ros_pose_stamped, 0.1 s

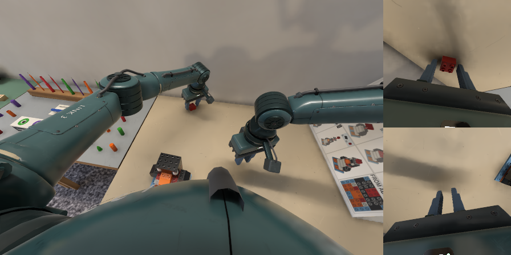R 342 -109 90, 0 1 -100, -44 90 0, 22. L 646 105 21, 21 17 -96, -64 77 0, 49. Base. Head 10 50. Camera 105 13 498, 63 11 -76, 17 -99 0
right_pose: {position: {x: 0.3419, y: -0.1093, z: 0.0903}, orientation: {x: -0.225, y: 0.974, z: 0.003, w: 0.001}}
right_gripper: {position: 0.0219}
left_pose: {position: {x: 0.6463, y: 0.1050, z: 0.0212}, orientation: {x: -0.338, y: 0.931, z: 0.047, w: 0.129}}
left_gripper: {position: 0.0486}
base: {forward: 0.0000, left: 0.0000, turn_left: 0.000}
head: {pan: 0.172, tilt: 0.871}

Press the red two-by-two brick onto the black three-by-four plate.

left_pose: {position: {x: 0.6462, y: 0.1054, z: 0.0214}, orientation: {x: -0.338, y: 0.931, z: 0.046, w: 0.129}}
base: {forward: -0.0001, left: 0.0000, turn_left: 0.000}
